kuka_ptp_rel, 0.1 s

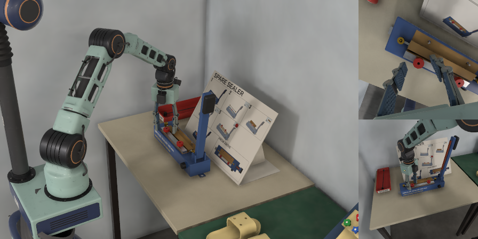R joints -35 43 -9 83 7 54 165, 533 277 892, 1 0 -100, 64 -77 1, 61. Torso joints 331. Camera -349 -1347 1979, 44 75 -50, 87 -50 0

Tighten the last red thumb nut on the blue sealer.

PTP_REL {A1 0.01, A2 -0.41, A3 -0.07, A4 -0.18, A5 -0.05, A6 0.57, A7 -0.02}
